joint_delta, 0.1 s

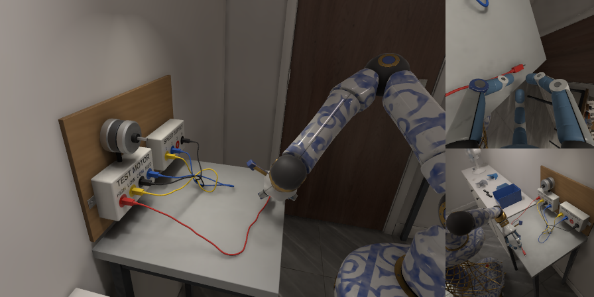R joints 53 59 70 136 70 -93 23, 459 -132 49, 34 -66 -67, -58 -71 40, 25, tips 0 -20 146, 18 10 147, -18 11 147. Torso joints 523. Camera 206 516 505, 52 -74 -43, -81 -58 2

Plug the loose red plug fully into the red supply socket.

R490506493476513492506500t500500500i500500500m500500500
